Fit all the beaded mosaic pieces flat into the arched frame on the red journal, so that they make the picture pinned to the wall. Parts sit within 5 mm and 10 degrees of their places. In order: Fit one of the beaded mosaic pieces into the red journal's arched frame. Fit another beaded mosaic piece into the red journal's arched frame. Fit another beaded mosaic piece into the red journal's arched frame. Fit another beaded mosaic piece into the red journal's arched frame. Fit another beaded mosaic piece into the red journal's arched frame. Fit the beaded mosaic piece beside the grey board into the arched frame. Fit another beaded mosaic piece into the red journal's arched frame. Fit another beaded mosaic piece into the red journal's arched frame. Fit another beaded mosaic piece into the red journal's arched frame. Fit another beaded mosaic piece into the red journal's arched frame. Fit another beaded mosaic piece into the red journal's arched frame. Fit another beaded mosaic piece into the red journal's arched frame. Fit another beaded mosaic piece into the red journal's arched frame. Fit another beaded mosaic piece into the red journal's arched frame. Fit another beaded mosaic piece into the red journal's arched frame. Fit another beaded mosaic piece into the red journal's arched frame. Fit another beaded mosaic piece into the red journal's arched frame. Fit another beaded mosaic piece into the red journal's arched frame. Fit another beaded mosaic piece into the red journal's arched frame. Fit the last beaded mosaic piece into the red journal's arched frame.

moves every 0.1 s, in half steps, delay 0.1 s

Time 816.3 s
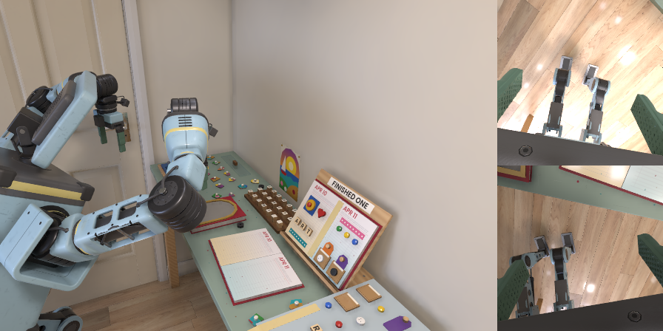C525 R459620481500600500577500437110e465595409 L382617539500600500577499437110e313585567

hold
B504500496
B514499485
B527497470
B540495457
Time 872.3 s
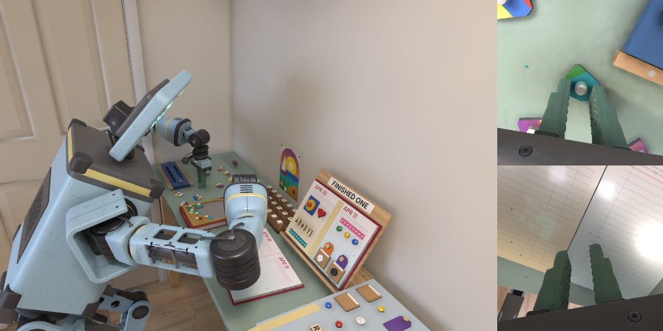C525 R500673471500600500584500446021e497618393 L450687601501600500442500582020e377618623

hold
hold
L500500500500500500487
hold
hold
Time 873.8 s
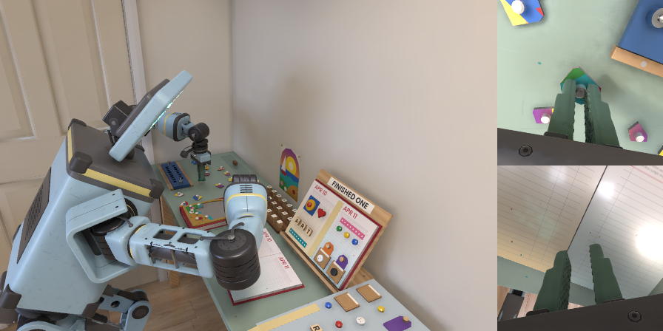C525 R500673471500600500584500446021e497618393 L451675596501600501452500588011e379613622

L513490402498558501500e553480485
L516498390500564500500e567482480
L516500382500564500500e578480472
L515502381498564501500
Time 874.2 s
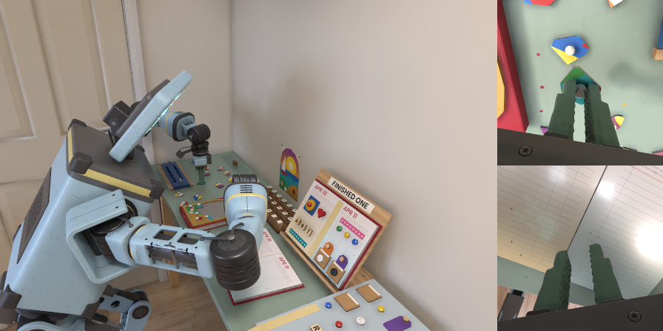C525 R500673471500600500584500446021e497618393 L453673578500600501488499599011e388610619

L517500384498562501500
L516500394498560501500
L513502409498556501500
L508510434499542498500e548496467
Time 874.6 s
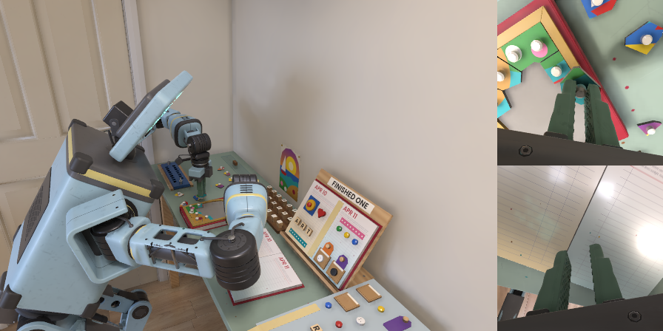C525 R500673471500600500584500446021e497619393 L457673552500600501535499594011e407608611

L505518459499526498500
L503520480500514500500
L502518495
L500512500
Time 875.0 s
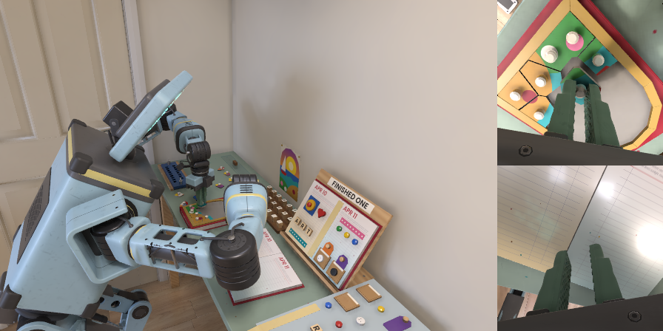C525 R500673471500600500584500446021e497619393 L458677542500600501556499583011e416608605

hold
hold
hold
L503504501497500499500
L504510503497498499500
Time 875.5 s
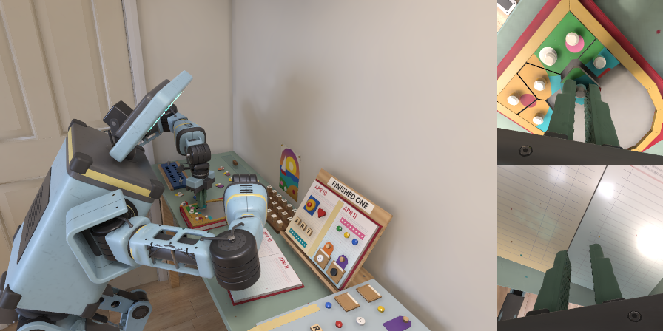C525 R500673471500600500584500446021e497619393 L458678542500600501556499583011e416609605

L501512502
L500508500
L500508500
L499510498
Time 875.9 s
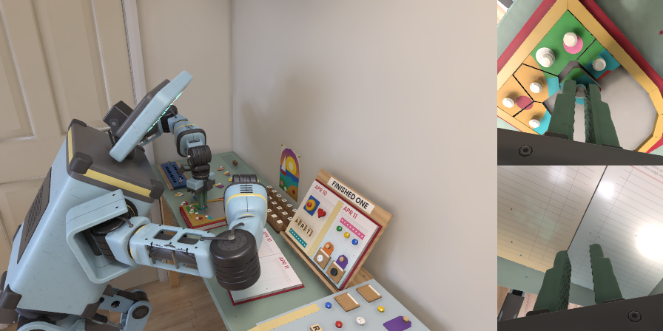C525 R500673471500600500584500446021e497619393 L458680542500600499555500583011e416610606

L495508498
L491506500
L494502501
hold
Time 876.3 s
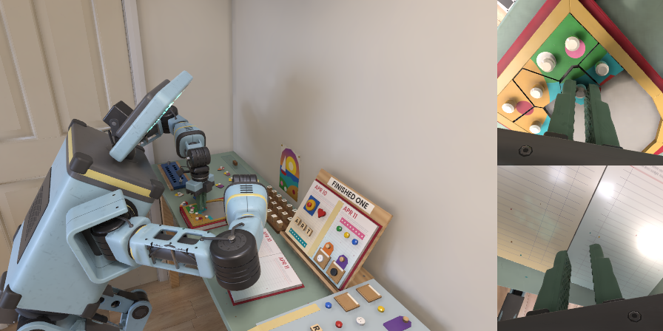C525 R500673471500600500584500446021e497619393 L457682542500600499555500583011e416611606

hold
L500500500500500500510
L500500500500500500507
hold
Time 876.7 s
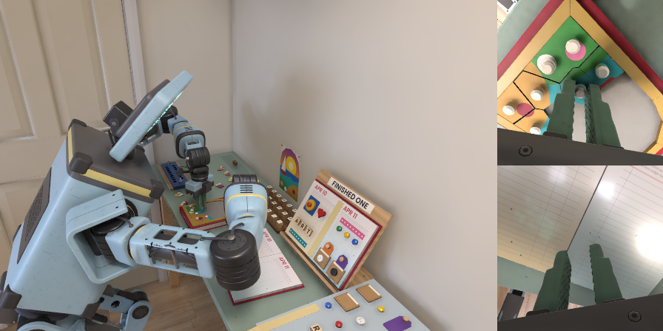C525 R500673471500600500584500446021e497619393 L457682542500600499555500583021e416611606

hold
hold
L500490500
L500478500
L497468504499498498500
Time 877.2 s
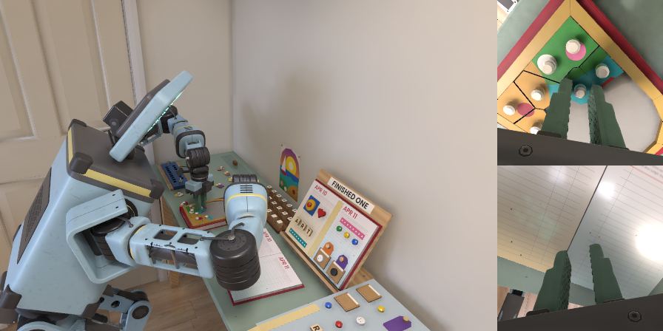C525 R500673471500600500584500446021e497619393 L457681542500600499555500583018e415611606

L490466510499492498503
L473478526500480500500
L455492542499468503500e445490532
L438498558499458503500
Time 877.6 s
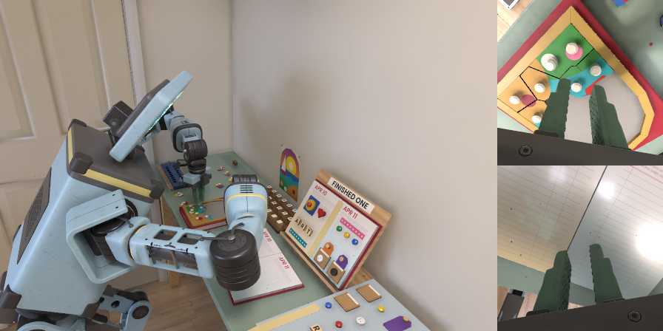C525 R500673471500600500584501446021e497618393 L453675546501600499546500589021e407608611

L428504566500452500500
L436516559500456500500
L452524542501466502500
L474524523501480502500
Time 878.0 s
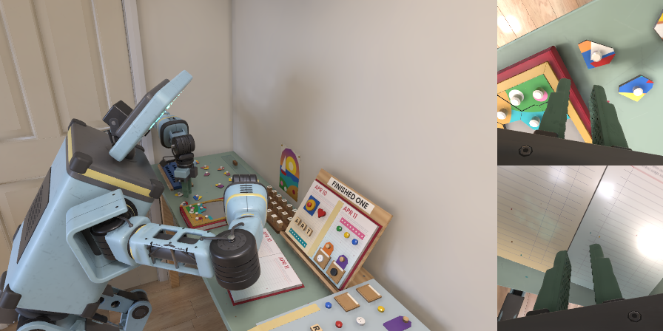C525 R499673471500600500584500446021e497618393 L440676558501600499518501598021e392610618

L490520510501492502500
hold
L500504500
hold
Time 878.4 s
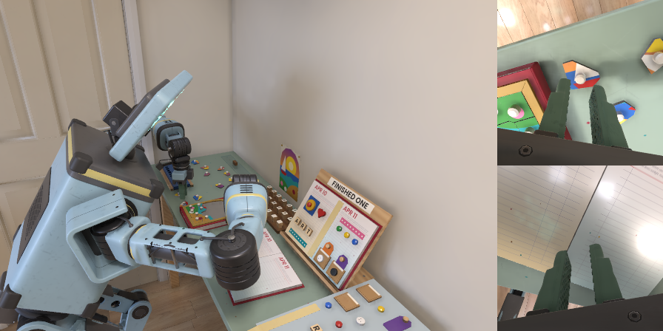C525 R500673471500600500584501446021e497618393 L437680561500600499508501600021e387613620

hold
L500508500e500496500
L500516500
L500522500
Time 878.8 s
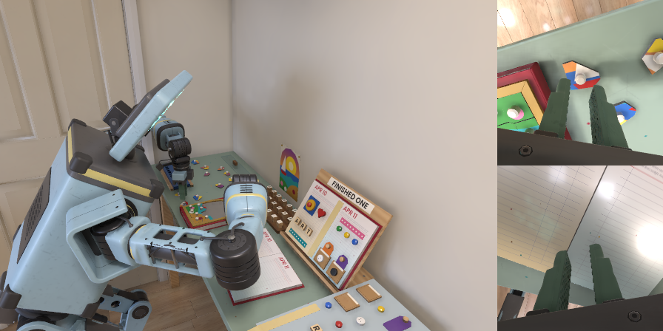C525 R500673471500600500584500446021e497619393 L437682561500600499508501600021e388613620

L500526500
L500526500
L500522500
L500512500
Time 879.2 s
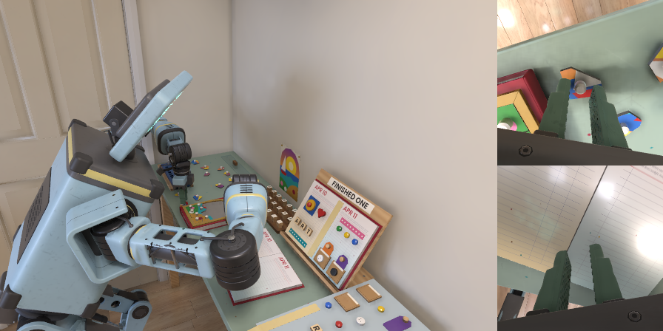C525 R500673471500600500584500446021e497619393 L437686561500600499508501600021e389615620

hold
hold
L500500500500500500487
hold
hold
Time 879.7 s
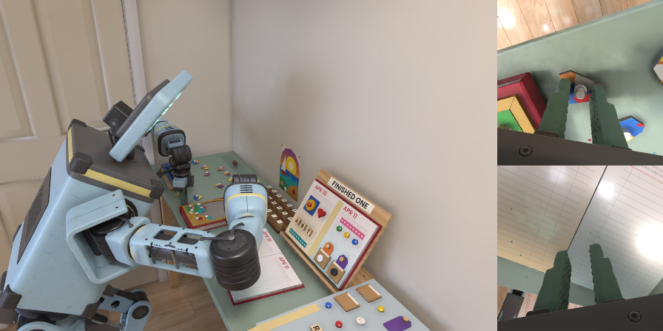C525 R500673471500600500584500446021e497619393 L437688561500600499508501600020e389616620

hold
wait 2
L500490500
L500478500
L500460500500504500500
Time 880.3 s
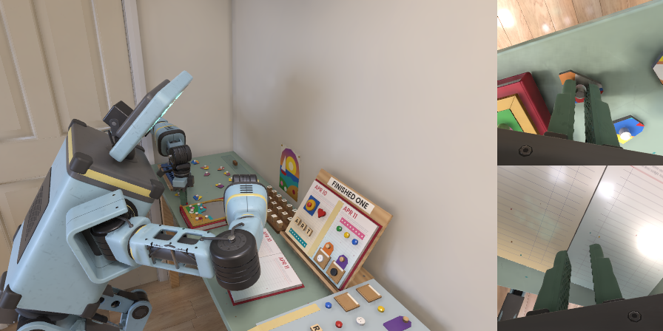C525 R500673471500600500584500446021e497619393 L437687561500600499508501600011e389616620

L502446499500510500500
L505446497500524500500e498468492
L512456496500542500500
L517472493500560500500
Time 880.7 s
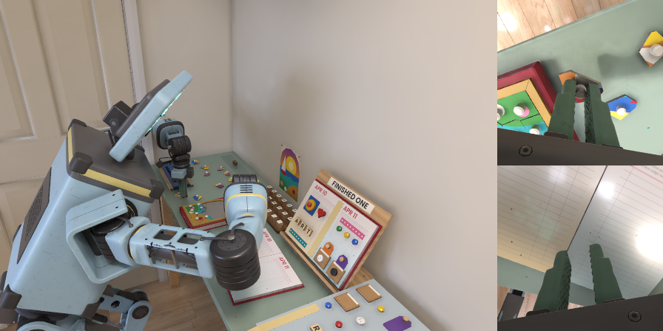C525 R500673471500600500584500446021e497618393 L437676561500600499522501598011e388609619

L519490492500572500500
L523498492500580500500
L525500491502582499500e528498489
L525500491502582499500e527500490
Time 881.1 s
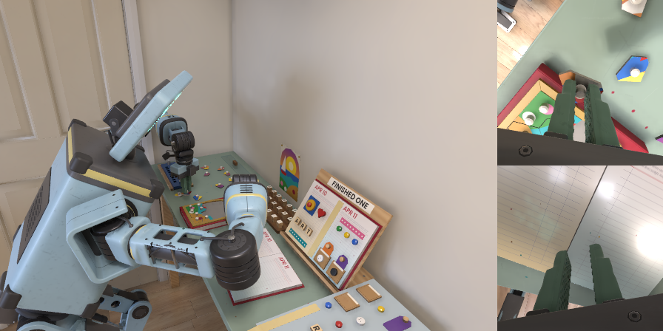C525 R500673471500600500584500446021e497618393 L442673559500600499571501571011e393610618

L525500491500582500500e525502491
L525500491500582500500
L525500491500582500500
L525500491500582500500
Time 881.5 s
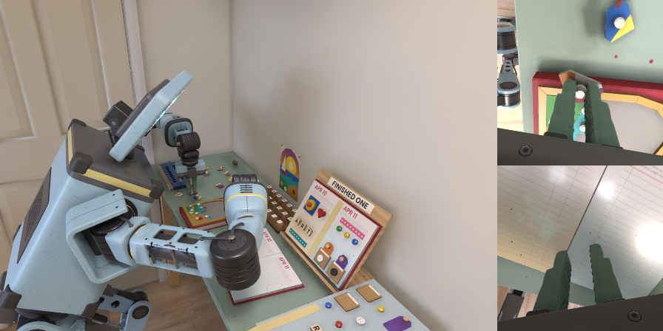C525 R500673471500600500584500446021e497618393 L447673557500600500597500524011e397610616

L525500491500582500500e524504489
L524500489500582500500e522502490
L524500489500584500500e522504490
L525500491500584500500e522508490
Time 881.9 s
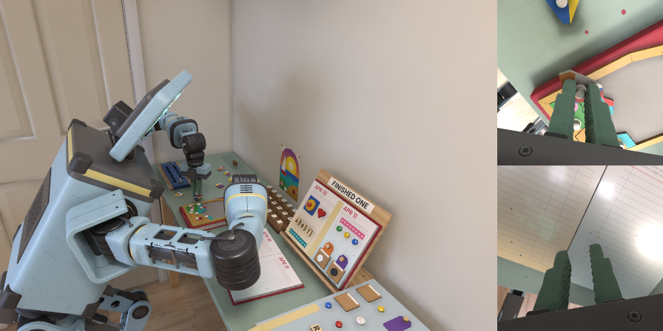C525 R500673471500600500584500446021e497618393 L453673555500600500589500455011e404612614

L525500491500582500500e520506491
L525500491500582500500
L525498491502580499500
L520500491502578499500
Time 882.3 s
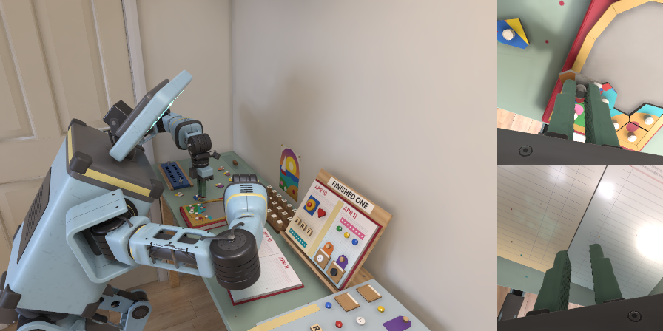C525 R500673471500600500584500446021e497618393 L458673553500600500553500415011e408613612

L517502493500572500500
L513510495500556500500e511504494
L510518497500536500500
L505520497500518500500
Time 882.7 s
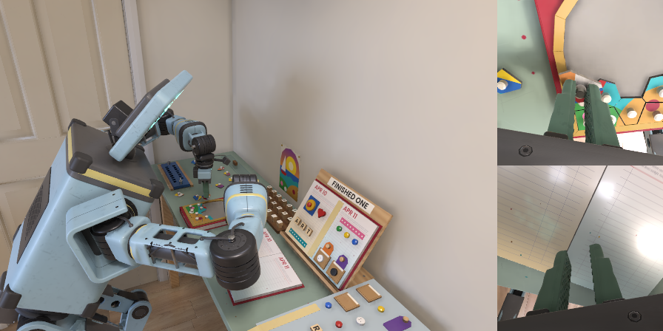C525 R500673471500600500584500446021e497618393 L462674551500600500503500400011e411615610

L502520499500506500500
hold
hold
L498500501
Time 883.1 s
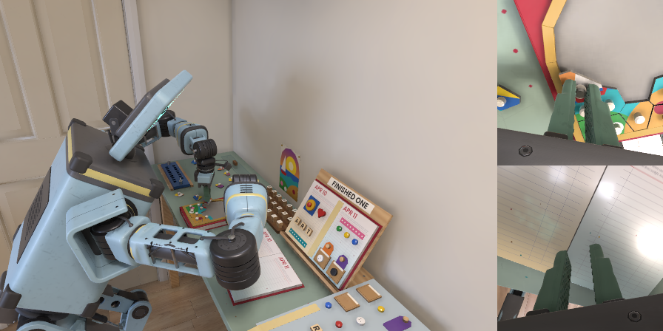C525 R500673471500600500584500446021e497618393 L462678551500600501494501400011e412617610

hold
L500500500
hold
L500504500
L500512500
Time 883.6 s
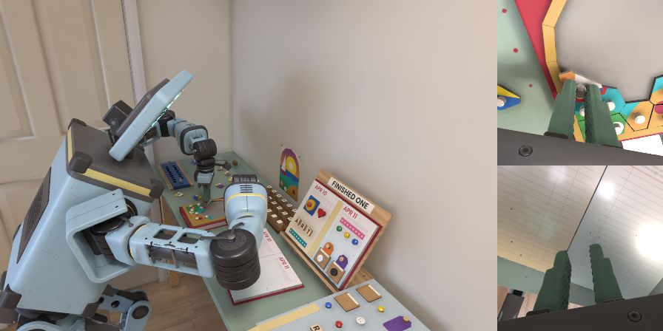C525 R500673471500600500584500446021e497618393 L462678551501600500495501400011e412617610

L500514500
L500512500
L500510500
L500510500
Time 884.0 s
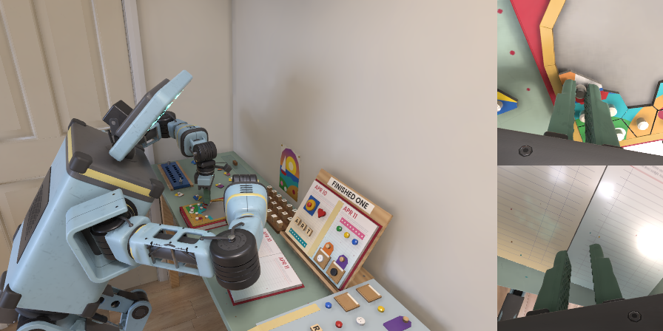C525 R500673471500600500584500446021e497618393 L462680551501600500495500400011e412619610

L498508501
L494506501
L493504499
L496502500
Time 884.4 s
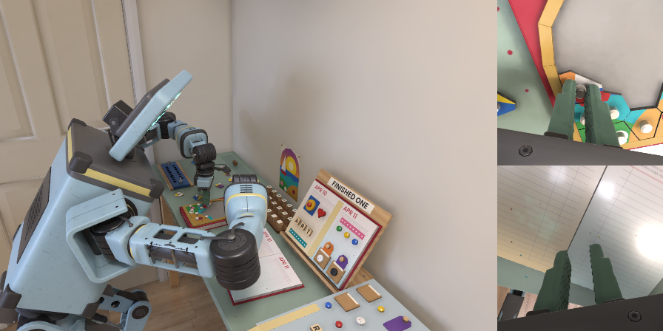C525 R500673471500600500584500446021e497618393 L462682551501600501495501400011e412620611

hold
hold
L500500500499500503510
L500500500499500503507
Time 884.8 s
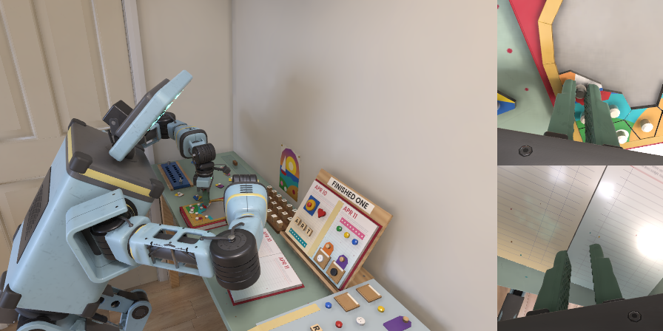C525 R500673471500600500584500446021e497618393 L461682551500600500495500400011e412620611

L500500500500500500500
hold
hold
L500490500
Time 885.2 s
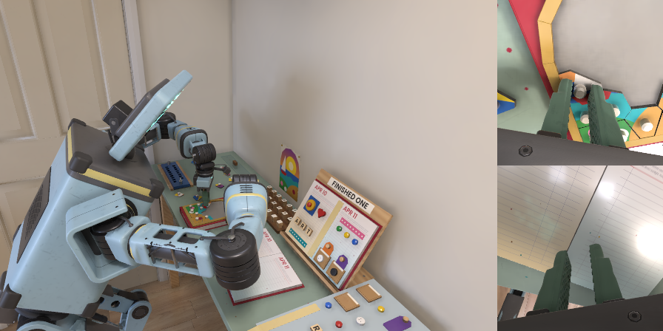C525 R500673471500600500584500446021e497618393 L461682551500600500495500400018e412620611

L501480502
L501470506500498500500
L500468513500494500503
L503478535500486500500
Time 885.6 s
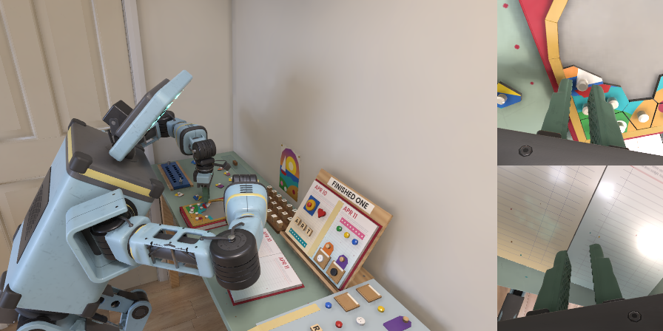C525 R500673471500600500584500446021e497618393 L461676553500600500497500400019e410617611

L503490557500478500500
L507498585500468500500e451498526
L507500607500460500500e443502528
L508500621500458500500e443506526
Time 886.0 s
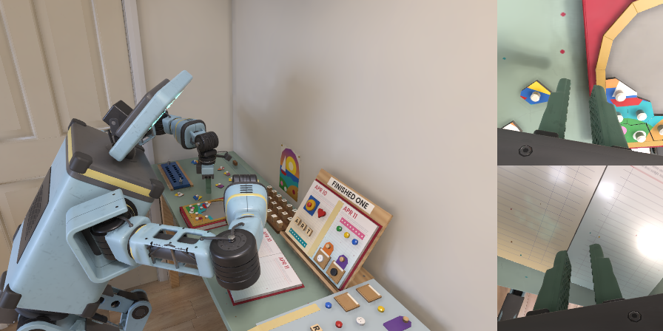C525 R500673471500600500584501446021e497618393 L463675567500600500516500401021e404617615

L509502627503458501500e449510523
L509500627503458501500e458508515
L508500625500456500500e465504512
L509500627500456500500
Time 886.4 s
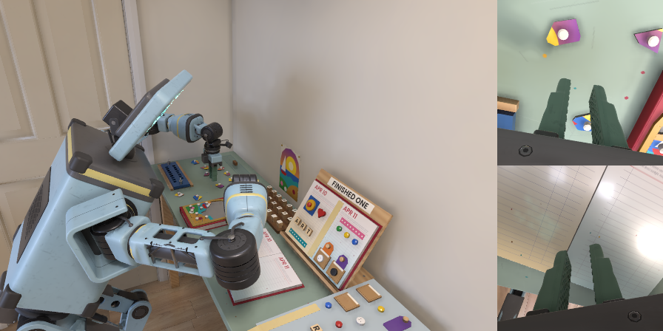C525 R500673471500600500584501446021e496618393 L464675595499600500547501412021e392619620

L510500629502458499500
L509502627502458499500
L511500626502458499500
L510500620502458499500
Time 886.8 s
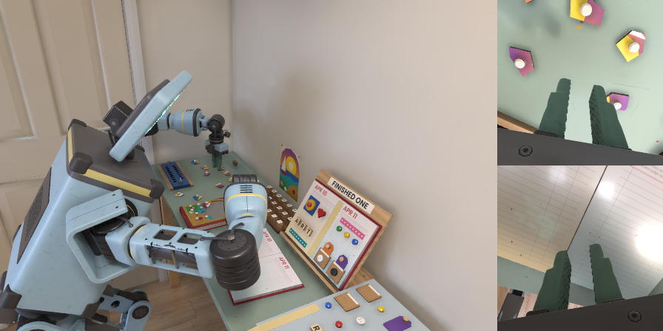C525 R500673471500600500584500446021e497618393 L467675627500600500576500435021e389621621

L508504609500460500500
L509514584500468500500e536502490
L507522560503476501500
L505524534503486501500
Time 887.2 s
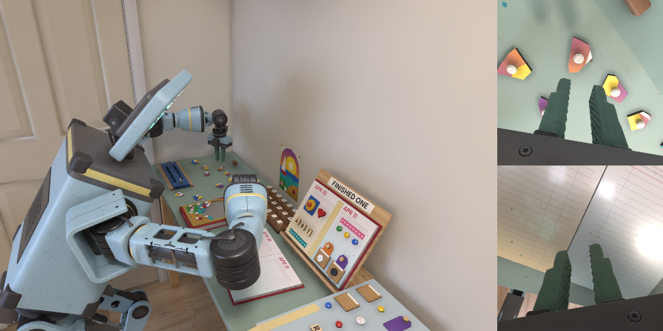C525 R500673471500600500584500446021e497618393 L468677645500600499589500454021e394622620

L503522514502494499500
L502512504
hold
hold
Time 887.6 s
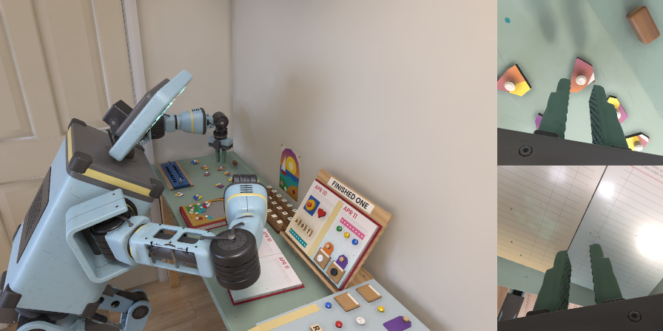C525 R500673471500600500584500446021e497618393 L468680649500600500591500458021e396623619

hold
L503508501
L503516501
L502522499
L502524499
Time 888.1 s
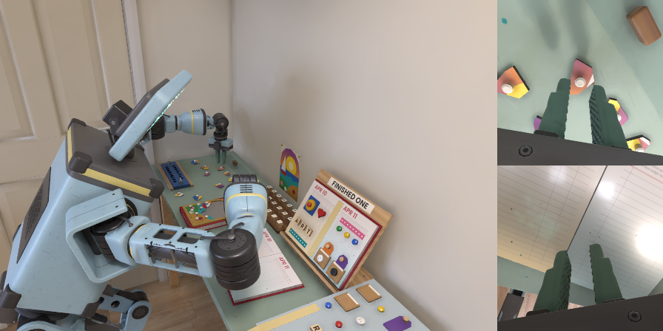C525 R500673471500600500584500446021e497618393 L468682649500600501591500458021e397624619

L501524502
L501520502
L500512500
hold
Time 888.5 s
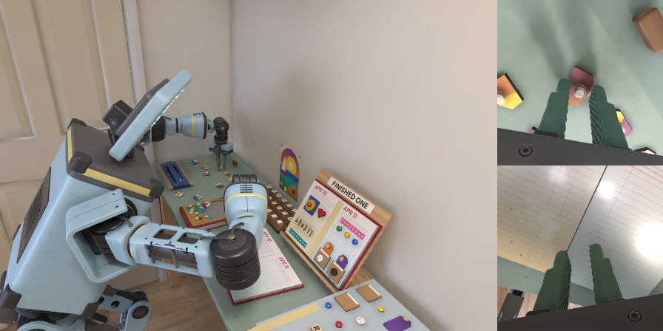C525 R500673471500600500584500446021e497618393 L469687649500600501591500458021e397626619

hold
L500500500499500498487
hold
L500500500500500500500
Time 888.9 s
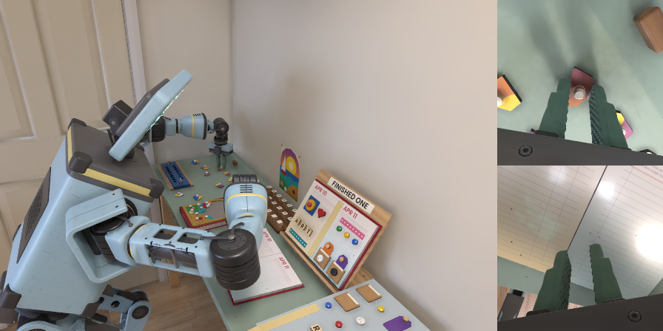C525 R500673471500600500584500446021e497618393 L469688649500600500591500458014e397627619

hold
hold
hold
L500490500
L500478500
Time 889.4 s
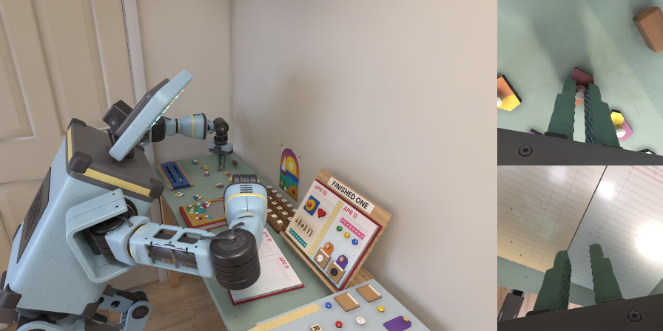C525 R500673471500600500584500446021e497618393 L469688649500600500591500458011e397627619

L500458496
L500444487500504500500
L500446466500512500500
L502456444500518500500
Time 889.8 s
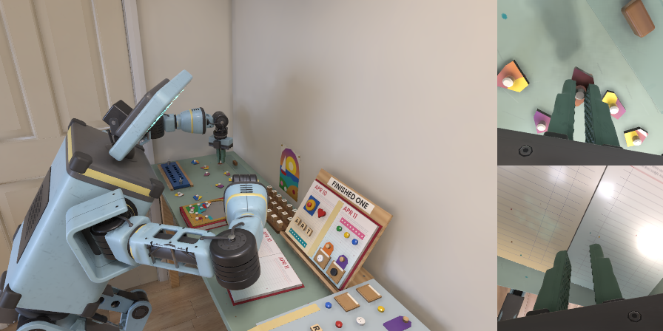C525 R500673471500600500584500446021e497618393 L469678646501600500590500456011e396623619

L503474417500526500500
Re499500498 L502490394501532502500e484486504
L504498380500534500500e494488501
L505500373498536501500e505490497
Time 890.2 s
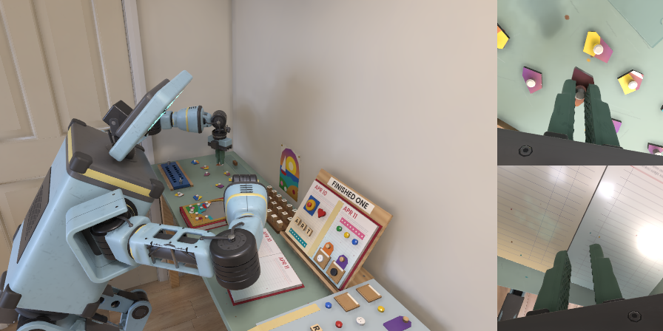C525 R500673471500600500584500446021e496618393 L469673627500600501579501438011e392620620

L505500370498536501500
L505500370498536501500
L504502368498536501500
L505502370498534501500
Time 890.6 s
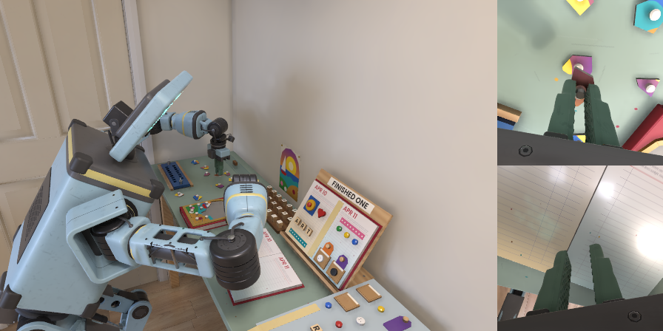C525 R500673471500600500584500446021e497618393 L470673598500600501559501419011e394618619

L506502372498534501500e550488475
L505500375498534501500
L503498387500534500500
L503500403500532500500
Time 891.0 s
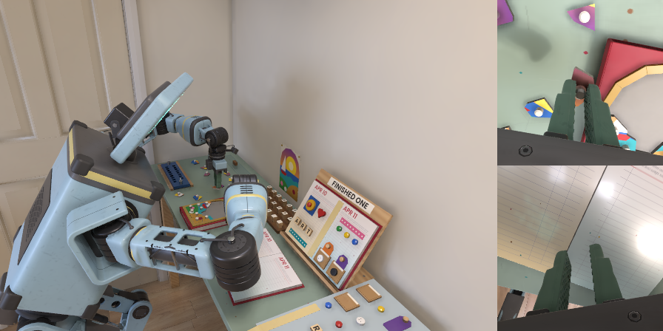C525 R500673471500600500584500446021e497619393 L471673570500600501536501407011e405616614

L502512428498524501500
L502520453498514501500
L502520478497508499500
L501518493
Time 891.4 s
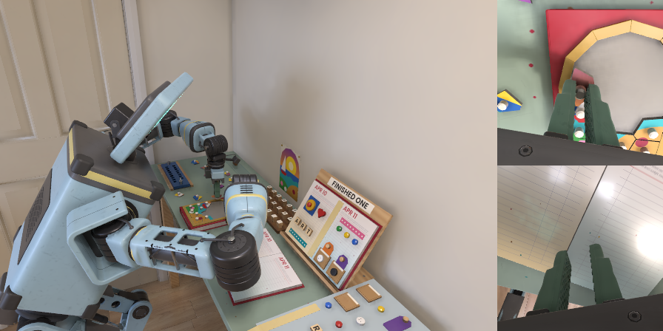C525 R500673471500600500584500446021e497619393 L472677556500600500520500402011e415617608

L500512500
hold
hold
hold
L500506500
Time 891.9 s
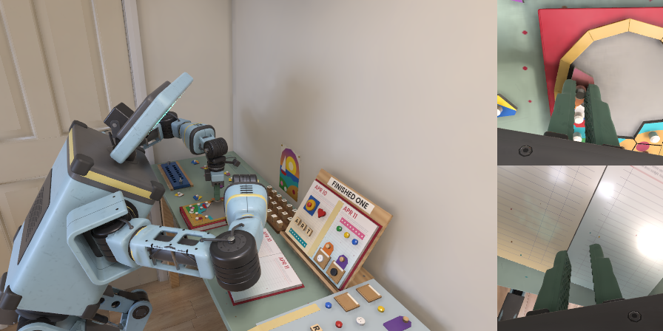C525 R500673471500600500584500446021e497619393 L472678555500600500520500402011e415618608

L498512501
L497512499500498500500
L500508500
L500508500
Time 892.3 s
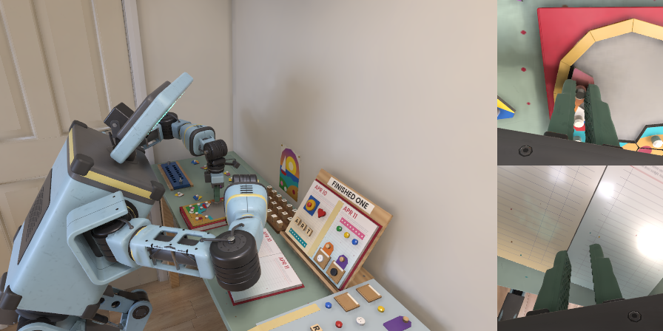C525 R500673471500600500584500446021e497619393 L471680556500600500521500402011e415619609

L500510500
L497508504
L494504506
L494502506
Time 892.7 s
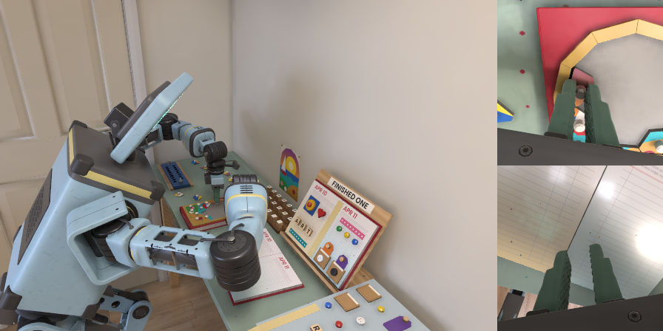C525 R500673471500600500584500446021e497619393 L471682556500600500521500402011e415620609

hold
hold
hold
L500500500503500501507
hold
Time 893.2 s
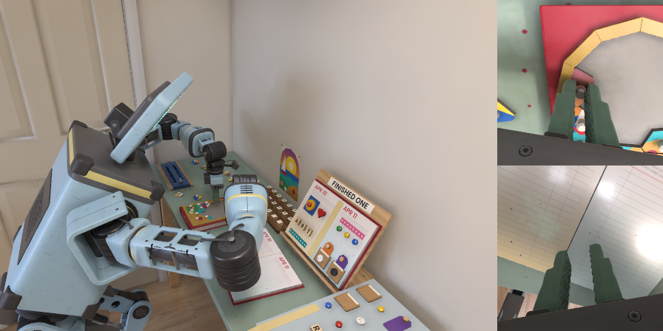C525 R500673471500600500584500446021e497619393 L470682556500600499521499402011e414621609

L500500500500500500500
hold
L500494500
L500486500
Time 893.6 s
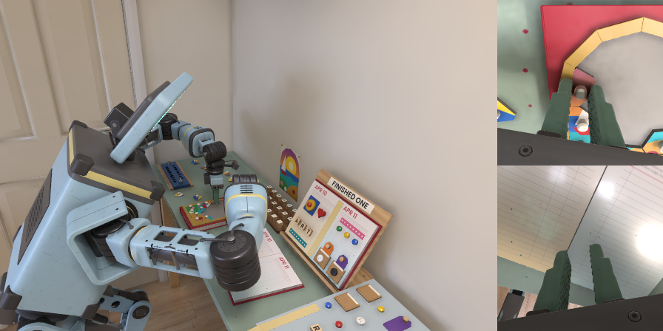C525 R500673471500600500584500446021e497619393 L470682556500600500521500402018e414620609

L502476504
L504466507
L510470519500494500503
L522484536500488500500
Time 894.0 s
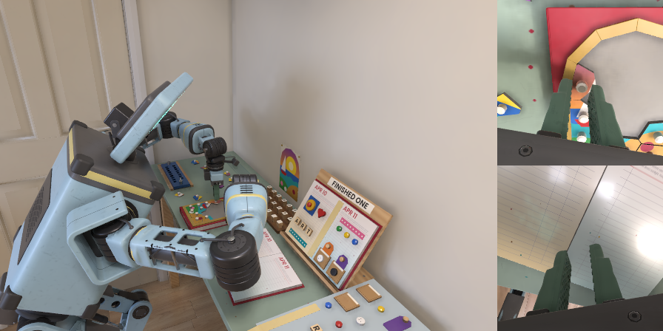C525 R500673471500600500584500446021e497619393 L471676558500600500522500402018e413618609

L536494558500484500500
L548500581500480500500e495498503
L554500596502476499500
L557498603502476499500
